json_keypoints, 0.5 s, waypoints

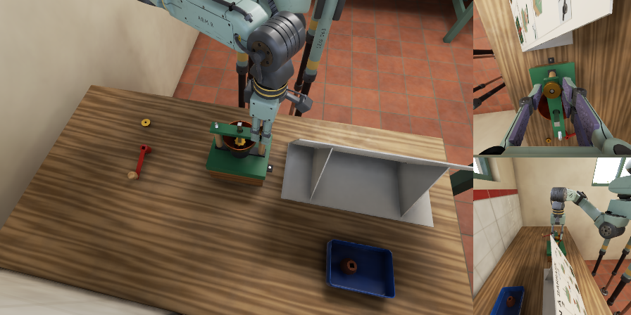R 582 -1 209, -1 -1 -100, 98 -17 -1, 37. Base. Camera 932 11 725, -45 -11 -89, -19 98 -2
{"arm": {"points": [582.7, -0.1, 328.5, 553.9, 4.0, 208.7, 609.9, -5.9, 208.3]}, "base": [0.0, 0.0, 0.000]}

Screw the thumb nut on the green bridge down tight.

{"arm": {"points": [581.9, -0.3, 328.7, 562.3, -21.5, 208.8, 601.6, 19.5, 208.6]}, "base": [-0.1, 0.0, 0.000]}
